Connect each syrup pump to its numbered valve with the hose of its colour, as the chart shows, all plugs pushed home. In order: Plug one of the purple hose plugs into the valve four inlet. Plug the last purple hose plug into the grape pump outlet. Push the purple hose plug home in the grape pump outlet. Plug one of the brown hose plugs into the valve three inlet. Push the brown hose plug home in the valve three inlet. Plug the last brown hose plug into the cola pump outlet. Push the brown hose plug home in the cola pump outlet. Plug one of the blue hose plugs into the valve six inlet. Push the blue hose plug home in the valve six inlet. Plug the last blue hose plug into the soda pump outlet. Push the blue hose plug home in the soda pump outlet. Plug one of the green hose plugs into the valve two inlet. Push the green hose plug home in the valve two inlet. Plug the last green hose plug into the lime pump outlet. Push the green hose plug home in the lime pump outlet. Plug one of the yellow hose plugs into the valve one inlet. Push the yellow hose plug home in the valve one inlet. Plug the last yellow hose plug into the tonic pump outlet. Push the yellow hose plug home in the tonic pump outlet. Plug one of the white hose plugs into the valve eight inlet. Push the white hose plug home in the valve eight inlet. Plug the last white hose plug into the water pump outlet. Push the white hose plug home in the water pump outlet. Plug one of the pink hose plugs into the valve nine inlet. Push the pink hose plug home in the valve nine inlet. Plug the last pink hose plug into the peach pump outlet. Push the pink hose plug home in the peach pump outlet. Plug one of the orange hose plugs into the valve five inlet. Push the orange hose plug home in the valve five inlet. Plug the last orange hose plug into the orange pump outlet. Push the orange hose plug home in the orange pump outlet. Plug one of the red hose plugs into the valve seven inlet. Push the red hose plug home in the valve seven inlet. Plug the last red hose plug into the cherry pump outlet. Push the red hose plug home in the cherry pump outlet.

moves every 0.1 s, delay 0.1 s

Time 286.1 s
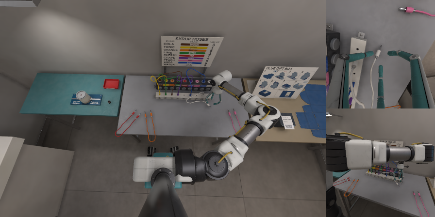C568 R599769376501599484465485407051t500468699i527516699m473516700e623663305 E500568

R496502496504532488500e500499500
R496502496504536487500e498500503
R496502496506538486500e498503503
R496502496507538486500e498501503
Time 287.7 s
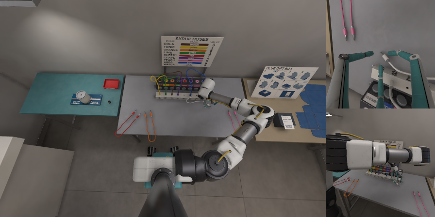C568 R599774373536593495415535539051t500468699i527516699m473516700e621668307 E500568

R498500497505510497500
hold
hold
R499499499
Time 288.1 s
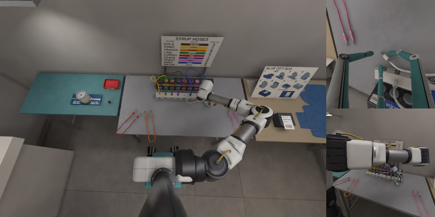C568 R599774372538592496421535551051t500468699i527516699m473516700e620669307 E500568

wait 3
R498508501500500499500t500502500i498499500m502498500
R497517504500499498500t500505500i496498500m504497500
R495522506i496498500m504497500
R493521507t500504500i496497500m504497500
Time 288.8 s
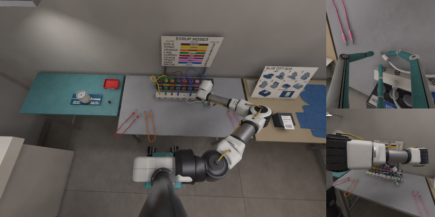C568 R599777373539592496421536551046t500471699i526515699m475515700e619670309 E500568

R493515506t500504500i496497500m504498500
R493510504t500504500i496498500m504498500
R495506502t500504500i496498500m504498500
R497503501t500504500i496498500m504498500
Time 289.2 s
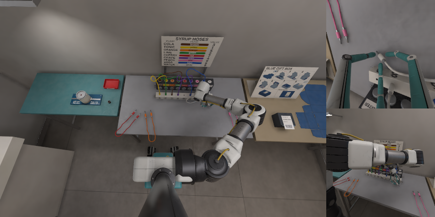C568 R597783375540592496421536550034t500476699i520512699m480512699e615674312 E500568

Rt500504500i496498500m504498500
R498500500t500504500i496498500m504498500
Rt500504500i496498500m504497500
Rt500504500i496498500m504497500
